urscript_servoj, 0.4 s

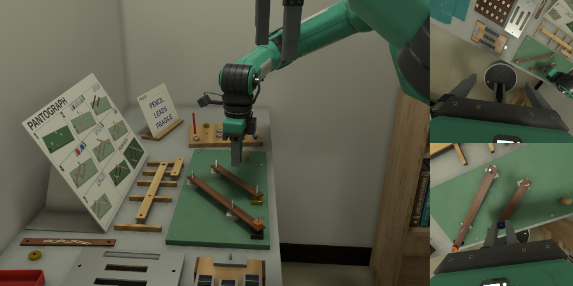R joints 42 53 -62 119 -120 92 -94, 460 -252 887, 0 -1 -100, -46 -89 1, 18. L joints 91 26 -65 108 100 -114 85, 493 73 1237, 0 0 -100, 0 -100 0, 110. Torso joints 718. Base. Camera 723 699 1361, -20 -90 -40, -98 21 0
servoj([0.7302, 0.9175, -1.0797, 2.0775, -2.0995, 1.6144, -1.6385]) # right
rq_move(214) # right
servoj([1.5941, 0.4503, -1.1347, 1.8882, 1.7388, -1.9878, 1.4779]) # left
rq_move(0) # left
set_torso([0.718])
set_base([0.000, 0.000, 0.0000])

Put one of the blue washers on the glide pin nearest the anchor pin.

servoj([0.8085, 0.6690, -1.1362, 1.9606, -2.1474, 1.7023, -1.5422]) # right
rq_move(255) # right
servoj([1.5942, 0.4504, -1.1343, 1.8894, 1.7395, -1.9876, 1.4790]) # left
set_base([0.000, 0.000, 0.0004])
